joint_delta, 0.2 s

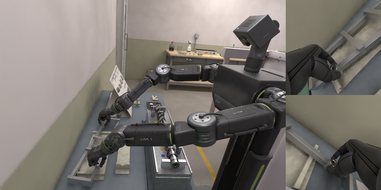R joints 86 23 -120 58 48 -42 87, 721 -220 892, 16 -5 -99, 94 -29 17, 7, tips 13 26 104, 13 54 105, 6 37 60, -8 34 54, -18 33 49. L joints 76 4 -94 26 82 -39 9, 731 83 891, -1 0 -100, -96 29 1, 7, tips 12 -25 104, 14 -52 105, 5 -36 61, -8 -34 54, -18 -33 48. Torso joints 764. Base. Camera 679 625 1454, -19 -90 -40, -98 18 8

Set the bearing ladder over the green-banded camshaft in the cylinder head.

R523503484519513495505493t503527488i505472487m500500497r500500498l501500499 L516523489549486490537493t504470487i504527487m500500498r500500498l501500499 T499 B500500500
